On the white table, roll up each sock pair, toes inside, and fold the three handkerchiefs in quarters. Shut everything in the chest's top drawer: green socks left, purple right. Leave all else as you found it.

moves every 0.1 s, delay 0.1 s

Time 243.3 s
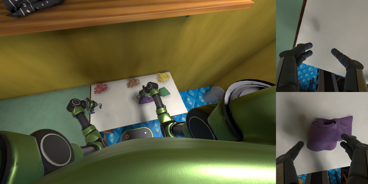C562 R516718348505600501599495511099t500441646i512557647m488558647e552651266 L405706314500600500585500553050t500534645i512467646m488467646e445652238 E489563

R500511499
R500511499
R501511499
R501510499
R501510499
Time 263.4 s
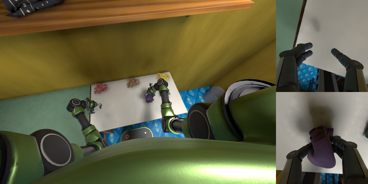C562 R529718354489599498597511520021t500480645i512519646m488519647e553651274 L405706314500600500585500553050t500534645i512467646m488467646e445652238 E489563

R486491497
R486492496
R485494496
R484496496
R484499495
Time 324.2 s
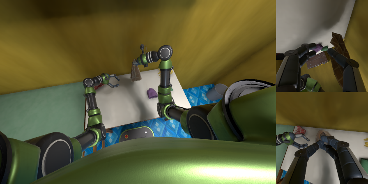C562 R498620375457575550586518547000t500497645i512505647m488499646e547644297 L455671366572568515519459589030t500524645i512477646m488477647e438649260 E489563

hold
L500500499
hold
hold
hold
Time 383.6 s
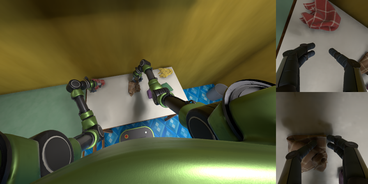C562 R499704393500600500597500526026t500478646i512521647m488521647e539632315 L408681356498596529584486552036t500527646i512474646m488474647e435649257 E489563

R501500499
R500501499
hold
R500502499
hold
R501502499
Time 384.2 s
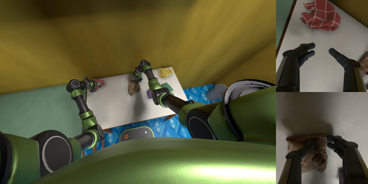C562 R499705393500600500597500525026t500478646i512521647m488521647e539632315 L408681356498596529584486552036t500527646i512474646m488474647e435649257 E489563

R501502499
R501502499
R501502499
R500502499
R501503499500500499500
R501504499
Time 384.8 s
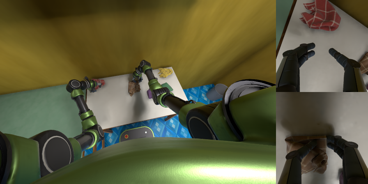C562 R499705393500600500597500525026t500478646i512521647m488521647e539632315 L408681356498596529584486552036t500527646i512474646m488474647e435649257 E489563

R501499499500500500500
hold
hold
hold
hold
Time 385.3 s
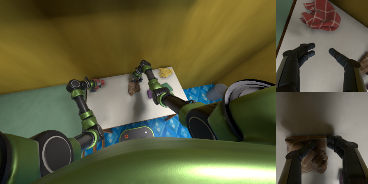C562 R499705393500600500597500525026t500478646i512521647m488521647e539632315 L408681356498596529584486552036t500527646i512474646m488474647e435649257 E489563

hold
R500500499500500499500t500506500i500494500m500494500
R500501499
R500503499i500494499m500493499
R500503499t500506499i500494499m500493499
R500503498t500506500i500494500m500494500
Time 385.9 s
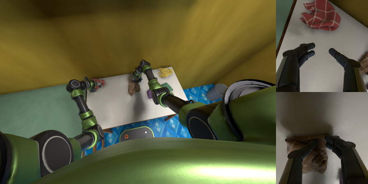C562 R499705393500600500597500526016t500482646i512515647m488515647e538632316 L408681356498596529584486552036t500527646i512474646m488474647e435649257 E489563

R500503498t500501500i500495500m500495500
Ri500495500m500495500
R500503498t500498500i500493499m500494500
Ri500493499m500494500
R499503498i500493499m500494499
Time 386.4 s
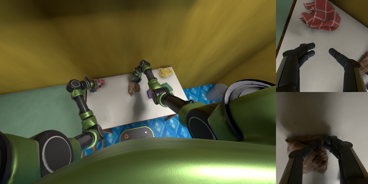C562 R498705393500600500597500525008t500484645i512510647m488508647e538632316 L408681356498596529584486552036t500527646i512474646m488474647e435649257 E489563

R498503498i500494499m500494499
R498502498i500494499m500499499
R498502498i500494500
Rt500506498i500494497m500494498
R498502498t500515493i500488493m500487494
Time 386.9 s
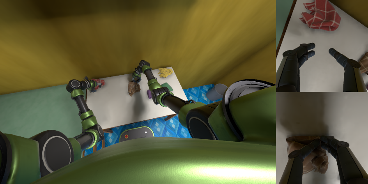C562 R498706393501600500597499525002t500485645i512504647m488504646e538632316 L408681356498596529584486552036t500527646i512474646m488474647e435649257 E489563

Rt500523488i500482489m500481490
R499502498m500483491
Rt500521490i500484491
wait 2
R501495498
R501491497
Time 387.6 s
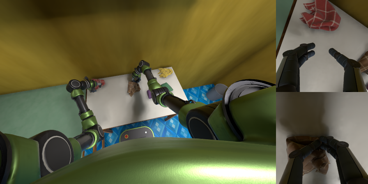C562 R497706392501600500597499526000t500487644i512502645m488502645e538632315 L408681356498596529584486552036t500527646i512474646m488474647e435649257 E489563

R500486497
R500482497
R500480497
R501480497
R501481497
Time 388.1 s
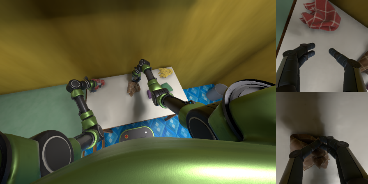C562 R497699391501600500597499525000t500488644i512502645m488501645e538634313 L408681356498596529584486552036t500527646i512474646m488474647e435649257 E489563

R501483498
R501488498
hold
hold
hold
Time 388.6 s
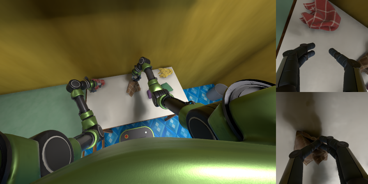C562 R497695391501600500597499525000t500488644i512502645m488501645e538634312 L408681356498596529584486552036t500527646i512474646m488474647e435649257 E489563

hold
R500494499500502501500 L504497500499498498500
R500489499500504503500 L509495501497497495500
R501480497500508505500 L515491503494494491500
R501472496500511506500 L521488504492492487500
R501466495499513507500 L525486505490489485500
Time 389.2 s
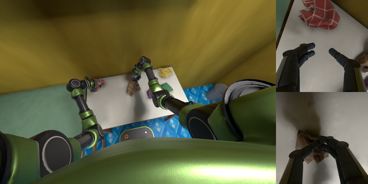C562 R497690390497600500598503519000t500488644i512502645m488501645e540636310 L411679357505597524580482557036t500527646i512474646m488474647e434649259 E489563

R500462494499514508500 L527485505489488483500
R500460493499515509500 L528484505488488482500
R500459492500516510500 L527484505489488482500
R500458491500517510500 L528484504490488482500
R501457490501518511500 L528484504492489482500
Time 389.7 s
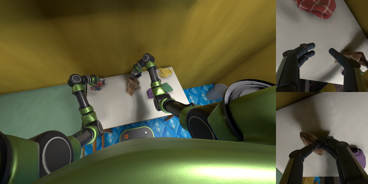C562 R497676388486599501599514500000t500488644i512502645m488501645e543640304 L422673359523597512565475571036t500527646i512474646m488474647e433647264 E489563

R501456489501519511500 L527484504494490482500
R500455488502520512500 L527484504496491482500
R500455487502520512500 L527485504497492483500
R500455486503520513500 L527485503497492483500
R500455485503520512500 L526486503497493483500
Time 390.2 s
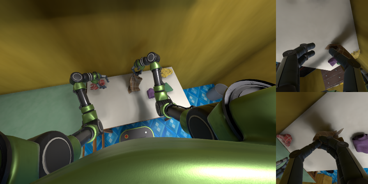C562 R496658385472596509592530474000t500488644i512502645m488501645e546644296 L433667361544589510548467581036t500527646i512474646m488474647e434647265 E489563

R500456484502519512500 L525486503498492483500
R500456484502519512500 L524486503498493484500
R500456483502519512500 L523486503498492484500
R500458483502518511500 L522487503498493485500
R500460483502517510500 L520488502498493486500
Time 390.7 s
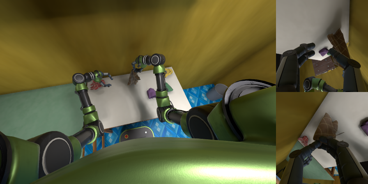C562 R496641379460589521576545452000t500488644i512502645m488501645e547647288 L443662363562577512531461587036t500527646i512474646m488474647e435648263 E489563

R499467486502514509500 L517490502498495488500
R499474489502511507500 L513492501499496491500
R500484493
hold
R501497498 L501499499500499499500
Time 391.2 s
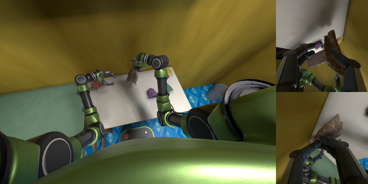C562 R496629375456584530562553442000t500488643i512502645m488501645e547648285 L449658364571568515520459589036t500527646i512474646m488474647e436648261 E489563

hold
hold
hold
hold
hold
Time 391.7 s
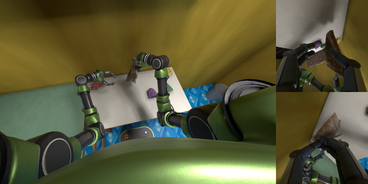C562 R496629375456584530562553442000t500488643i512502645m488501645e547648284 L449658364572568516519459589036t500527646i512474646m488474647e436648261 E489563

hold
hold
hold
hold
hold
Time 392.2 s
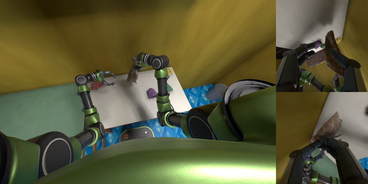C562 R496629375456584530562553442000t500488643i512502645m488501645e547648284 L449658364572568516519459589036t500527646i512474646m488474647e436648261 E489563

hold
hold
hold
hold
hold
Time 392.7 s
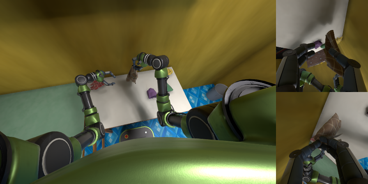C562 R496629375456584530562553442000t500488643i512502645m488501645e547648284 L449658364572568516519459589036t500527646i512474646m488474647e436648261 E489563

hold
hold
hold
hold
hold
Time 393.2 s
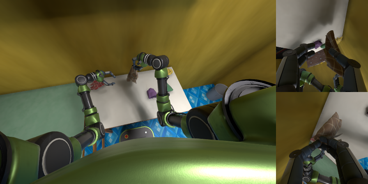C562 R496629375456584530562553442000t500488643i512502645m488501645e547648284 L449658364572568516519459589036t500527646i512474646m488474647e436648261 E489563

hold
hold
hold
hold
hold
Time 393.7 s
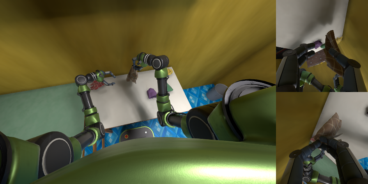C562 R496629375456584530562553442000t500488643i512502645m488501645e547648284 L449658364572568516519459589036t500527646i512474646m488474647e436648261 E489563

hold
hold
R495502498500499499500 L498499499500501501500
R489504497501497497500 L494500498500502503500
R480509496501495495500 L488500496500503506500
R473513495502492493500 L483501495500503508500
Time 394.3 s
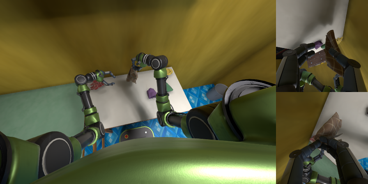C562 R493631374457585529564552444000t500488643i512502645m488501645e546648285 L447658363570570514522460589036t500527646i512474646m488474647e436648262 E489563

R467518495502490492500 L479502494501504510500
R465520494502489491500 L478503494501505511500
R464523494502488490500 L478504494501506512500
R466525495503487489500 L478505494500506513500
R469529496503486489500 L479507494500506514500
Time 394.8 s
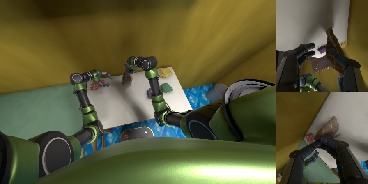C562 R480639372464590526578544456000t500488643i512502645m488501645e542647286 L438660361560579511533463587036t500527646i512474646m488474647e434647264 E489563

R473532497503485489500 L481508494501507515500
R479534498502484490500 L484509495502508517500
R485535499501483491500 L486509495503510518500
R490536500500483493500 L489511496504511519500
R493537501499483494500t500519490 L490512496505512519500
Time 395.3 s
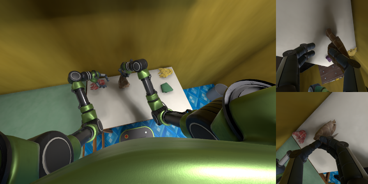C562 R471653372472594521591533476000t500488643i512502645m488501645e539646288 L431664359541591507551471581036t500527646i512474646m488474647e433646266 E489563

R495538502498482495500 L492514497506512519500
R496539502497482495500 L494514497506513518500
R497539502497482495500 L496515498507513518500
R499539502497483496500 L499515498506513518500
R503539503497486497500 L502515499505513515500
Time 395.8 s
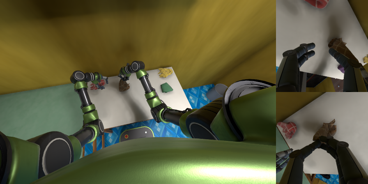C562 R469669373475596511597525498000t500488643i512502645m488501645e538645292 L428671358518598510570480568036t500527646i512474646m488474647e435647264 E489563

R508540503497489499500 L505514501504513512500
R513539504497491500500 L509513503504512510500
R518538505497492500500 L512512504503512509500
R522537505497492500500 L515512505503512508500
R525535505497492500500 L516512506503512508500
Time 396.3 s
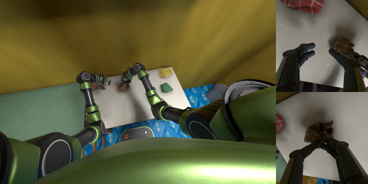C562 R474685375475597504596524511000t500488643i512502645m488501645e539644295 L431676360505599513583489554036t500527646i512474646m488474647e437648264 E489563

R527533505497493500500 L519512507502511507500
R529531506497494499500 L521512508501511507500
R532528506498496499500 L525511508500510506500
R534525506498496499500 L527510509499509505500
R535522506 L529509509499507504500
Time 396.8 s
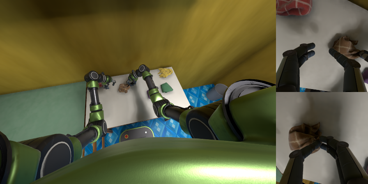C562 R486698377476597498595524517000t500488643i512502645m488501645e542642298 L439681363498599514591496541036t500527646i512474646m488474647e440647266 E489563

R534518506498497500500 L530508509499506503500
R529514505 L526506507499505502500
R523509504 L520505505500504502500
R514505502 L512502503500503501500
L506501501
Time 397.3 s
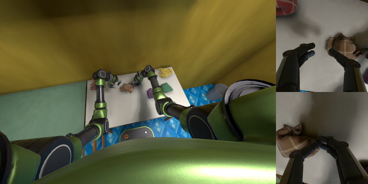C562 R496703379476597495595525519000t500489643i512502645m488501645e545642301 L448684366495599513594500534036t500527646i512474646m488474647e442646269 E489563

hold
hold
hold
R501498500500500498500t500516492i500488493m500488493
R502497500t500504497i500502498m500502498
R502496500500499497500t500490501i500518501m500519501
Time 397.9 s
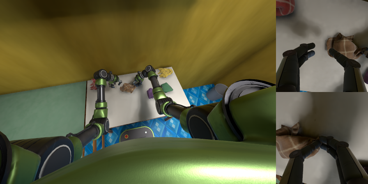C562 R497703380477597495595523519000t500489643i512505645m488503645e545641301 L449684367495599513594500534036t500527646i512474646m488474647e442646269 E489563

R502496500500499497500t500484502i500520501m500523501
R502496500501500496500t500483503i500521502m500522502
R502496499501500496500t500491502i500512501m500512501
R503495499i500505500
R503494499501500497500
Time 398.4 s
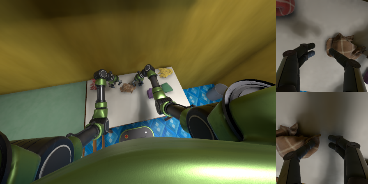C562 R498702380482598496596519520036t500472646i512526647m488526647e544641301 L449684367495599513594500534036t500527646i512474646m488474647e442646269 E489563

R503494499501500497500
R503492500501501497500
R506483500500504498500
R509472501500508499500
R515464502499513501500
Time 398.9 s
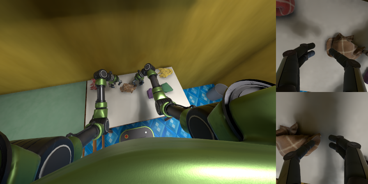C562 R500697380485599497597516517036t500472646i512526646m488526647e545642300 L449684367495599513594500534036t500527646i512474646m488474647e442646269 E489563

R521461503498517503500
R527465504495519505500
R532470504493519506500
R536477505491518508500
R540481505490517508500
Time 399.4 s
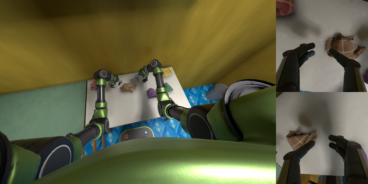C562 R511684382478597495597522492036t500472646i512526646m488526647e549644298 L449684367495599513594500534036t500527646i512474646m488474647e442646269 E489563

R545484505489517509500
R548487505490517508500
R547491504491515508500
R541495503492513506500
R528497502
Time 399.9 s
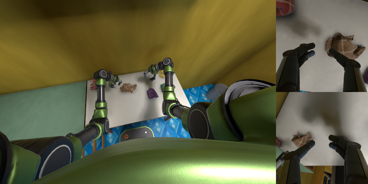C562 R528679384465593489590530467036t500472646i512526646m488526647e556643299 L449684367495599513594500534036t500527646i512474646m488474647e442646269 E489563

R515498501497505502500
hold
R501499499
hold
hold
L505499501t500495500i500504500m500505500
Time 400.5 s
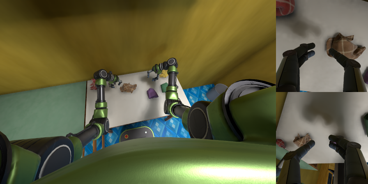C562 R532679385462592488587531462036t500472646i512526646m488526647e558643299 L449684367495599513594500534036t500527646i512474646m488474647e442646269 E489563

L511499502499500500500
L521499505499501500500t500495500i500504500m500505500
L529500508498502499500t500499500i500501500m500501500
L535500510498503499500t500495498i500503499m500504499
L538501511497503499500t500499500i500502500m500502500
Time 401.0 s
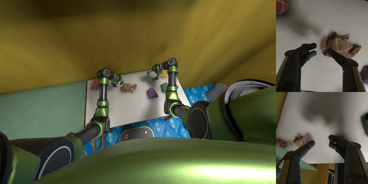C562 R532679385463592488587531462036t500472646i512526646m488526647e558643299 L458684370496599511595500532024t500520645i512479646m488480646e444645272 E489563

L539501511497503499500t500497500
L540502511497503499500t500495499i500504499m500504499
L540502511498503499500t500501500i500501500m500499500
L540503511498503499500
L539505511497503499500t500504501i500499501m500498501
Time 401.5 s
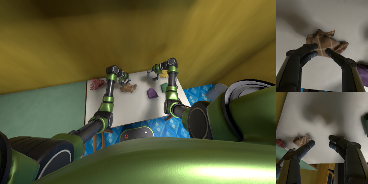C562 R532679385463592488587531462036t500472646i512526646m488526647e558643299 L473685374497600507596501528022t500519645i512481646m488481646e449642280 E489563

L539507511497502499500
L538510510497502499500
L537514510497502499500
L534519509497502498500
L531523507497502498500
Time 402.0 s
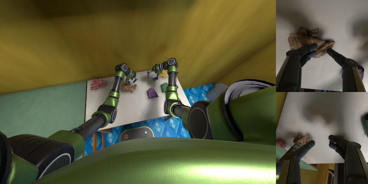C562 R532679385463592488587531462036t500472646i512526646m488526647e558643299 L489691379499600502597501525024t500521645i512480647m488480647e455636288 E489563

L523528505
L515531502
L507529500
L503522499
L500513499500500500500
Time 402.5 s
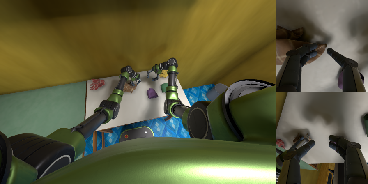C562 R532679385463592488587531462036t500472646i512526646m488526647e558643299 L495702380500600500597500524024t500521645i512480647m488480647e458633292 E489563

hold
L499502499
hold
hold
hold
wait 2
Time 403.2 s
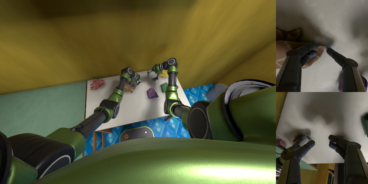C562 R532679385462592488587531462036t500472646i512526646m488526647e558643299 L494704380499600500597501524024t500521645i512480647m488480647e458633293 E489563

hold
L499499499
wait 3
L499500499
L499501499
L499502499
L500502499
L500502499
L500502499
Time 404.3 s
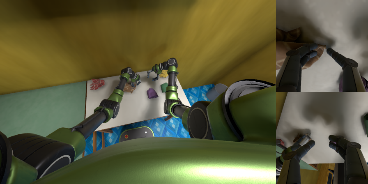C562 R532679385462592488587531462036t500472646i512526646m488526647e558643299 L494705381499600500597501524024t500521645i512480647m488480647e458632293 E489563

L499502499
L499502499
L499503499
L499503498
L499499499
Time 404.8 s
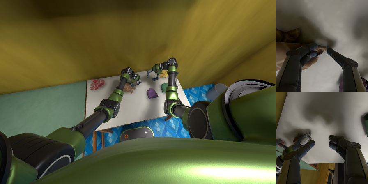C562 R532679385462592488587531462036t500472646i512526646m488526647e558643299 L494705381499600500597501524024t500521645i512480647m488480646e458632294 E489563

hold
hold
Lm500499500
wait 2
Lt500499500i500501500m500500501
L499499498t500495500i500505500m500504500
Lm500505500
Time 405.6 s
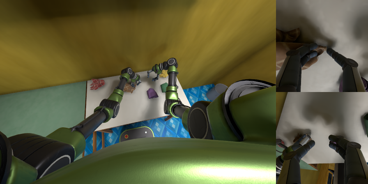C562 R532679385462592488587531462036t500472646i512526646m488526647e558643299 L494705381499600500597501524023t500521645i512480647m488480647e458632294 E489563

Lt500495500i500505500m500505500
Lt500495500i500505500m500505500
L499501499t500495500i500505500m500505500
L499502499t500495500i500505500m500505500
L499503499t500495500i500506500m500505500
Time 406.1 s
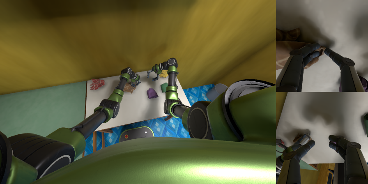C562 R532679385462592488587531462036t500472646i512526646m488526647e558643299 L494705381499600500597501524008t500513645i512487647m488487647e458632293 E489563

Lt500495500i500506500m500505500
Lt500495500i500506500m500501500
L500502499t500494500i500507499
Lt500498499i500505499
L500502498t500493497i500508497m500506498
Lt500488494i500512495m500511496
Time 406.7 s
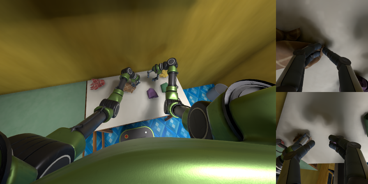C562 R532679385462592488587531462036t500472646i512526646m488526647e558643300 L494705381499600500597501524003t500509647i512490648m488488647e458632294 E489563

L500501498t500485492i500515493m500513495
Li500514494
L499501498t500486493
hold
L498502498
hold
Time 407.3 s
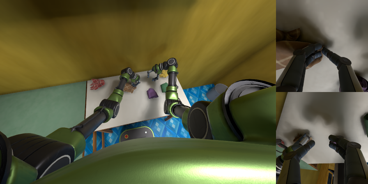C562 R532679385462592488587531462036t500472646i512526646m488526647e558643299 L494705381499600500597500524000t500507645i512491647m488493646e458632294 E489563

L498502498
hold
L497502497
hold
hold
L497502498
hold
L496503497
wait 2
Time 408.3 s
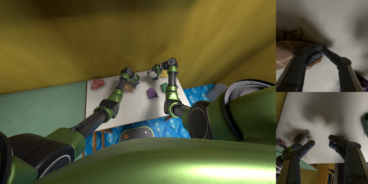C562 R532679385462592488587531462036t500472646i512526646m488526647e558643299 L493705381500600500597500524000t500507645i512492647m488493646e457633293 E489563

hold
L499499499500500500500
L498496498
L496492497
L495487497
L496483498
